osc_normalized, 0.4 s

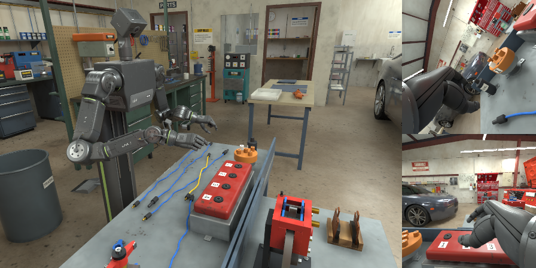R 518 -163 243, 47 65 -60, 88 -27 39, 20, tips 13 16 105, 13 62 105, 5 37 63, -8 33 55, -18 33 50. L 430 200 173, 44 36 -82, -87 -5 -49, 20, tips 13 -16 105, 13 -62 106, 5 -37 63, -9 -34 56, -18 -33 50. Base. Camera 894 -1053 647, -37 86 -35, 92 39 -2

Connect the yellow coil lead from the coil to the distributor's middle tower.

[-0.188, -0.125, -0.105, -0.525, -0.171, -0.207, 0.49, 0.000, 0.000, 0.000, 0.000, 0.000, 0.000, 0.000, 0.000, 0.000, 0.000, 0.000, 0.000, 0.000, 0.000, 0.000, -0.037, -0.023, -0.152, 0.144, 0.161, 0.091, 0.49, 0.000, 0.000, 0.000, 0.000, 0.000, 0.000, 0.000, 0.000, 0.000, 0.000, 0.000, 0.000, 0.000, 0.000, 0.000, 0.000, 0.000, 0.000]
